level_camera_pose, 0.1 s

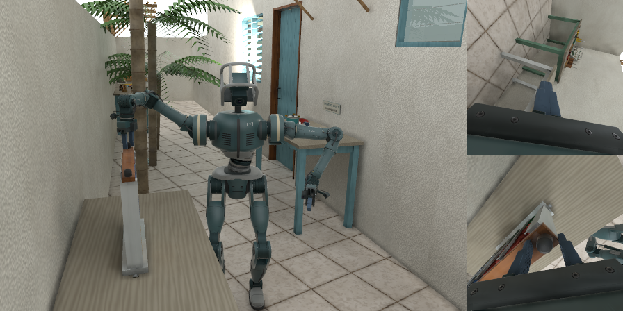R -501 445 1754, -2 100 -1, 25 1 97, 46. L 376 760 1738, -23 34 -91, -9 -94 -33, 0. Base. Camera 865, 0 27 96, 100 0 0
R375611688498600499525501597046 L594690684477534409491406467000 B500500500

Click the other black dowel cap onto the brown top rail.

R375607688 L594690684477534409491406467040
